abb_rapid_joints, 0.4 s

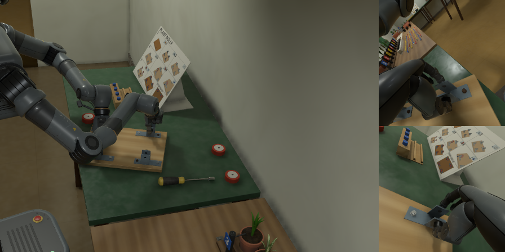R joints 31 43 -38 95 55 -56 -4, 625 -152 866, 1 1 -100, 73 68 2, 19, tips 15 22 123, 26 72 124, 6 44 64, -13 42 57. L joints 57 19 -75 102 74 -56 -25, 365 -189 866, -1 -1 -100, 35 94 -1, 21, tips 16 -20 123, 26 -69 125, 6 -45 63, -14 -43 57. Torso joints 685. Base. Camera -148 -1535 2022, 47 67 -58, 85 -52 9
T_ROB_R: MoveAbsJ [31.3,42.8,-37.7,95.3,55.1,-56.2,-4.0], vmax, fine, tool0;
T_ROB_R: g_MoveTo 19.1;
T_ROB_R: Set_thumb [15.2,22.3,123.1];
T_ROB_R: Set_index [25.8,71.6,124.5];
T_ROB_R: Set_middle [5.6,44.2,63.7];
T_ROB_R: Set_ring [-13.4,41.7,56.7];
T_ROB_L: MoveAbsJ [56.9,19.0,-74.8,101.6,73.8,-55.8,-25.0], vmax, fine, tool0;
T_ROB_L: g_MoveTo 21.1;
T_ROB_L: Set_thumb [16.1,-19.6,123.2];
T_ROB_L: Set_index [25.5,-69.0,124.8];
T_ROB_L: Set_middle [5.6,-45.4,63.1];
T_ROB_L: Set_ring [-13.5,-42.5,56.8];
Set_torso [685.3];
Set_base [0.0,0.0,0.0];

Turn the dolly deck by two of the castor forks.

T_ROB_R: MoveAbsJ [33.2,42.3,-38.3,93.8,60.4,-56.8,-10.6], vmax, fine, tool0;
T_ROB_R: g_MoveTo 4.2;
T_ROB_R: Set_thumb [23.2,63.3,106.1];
T_ROB_R: Set_index [22.7,31.3,105.5];
T_ROB_R: Set_middle [5.6,45.2,63.7];
T_ROB_R: Set_ring [-13.5,42.7,56.7];
T_ROB_L: MoveAbsJ [57.1,18.1,-75.5,100.7,70.0,-53.7,-19.3], vmax, fine, tool0;
T_ROB_L: g_MoveTo 5.8;
T_ROB_L: Set_thumb [22.1,-60.2,107.4];
T_ROB_L: Set_index [22.5,-28.2,104.0];
T_ROB_L: Set_middle [5.6,-45.4,63.0];
T_ROB_L: Set_ring [-13.3,-41.7,57.2];
